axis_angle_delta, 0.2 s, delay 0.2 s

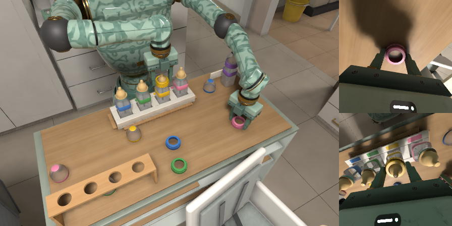R 446 -30 148, 0 0 -100, 11 99 0, 54. L 675 186 26, 0 -1 -100, 97 25 0, 54. Base. Camera 1050 -308 725, -58 30 -76, 46 89 0

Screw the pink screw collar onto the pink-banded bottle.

right position: 0.0 -0.1 -0.4; rotation: -0.01 0.00 -1.00 45.7; gripper: 5.0
left position: 0.0 0.0 0.0; gripper: 5.0
base: 0.0 0.0 0.0
